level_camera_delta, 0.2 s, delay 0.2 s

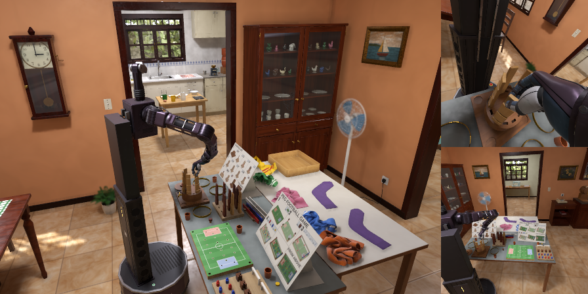R -178 911 1744, -14 96 -24, -83 2 56, 4, tips 15 33 104, 18 50 104, 4 49 102, -9 34 56, -18 33 50. Base. Camera 1127, -1 38 93, 100 2 0

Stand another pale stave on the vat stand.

R500480500500501500521t499485500i501511501m500512502r500500500l500500501 B500500500
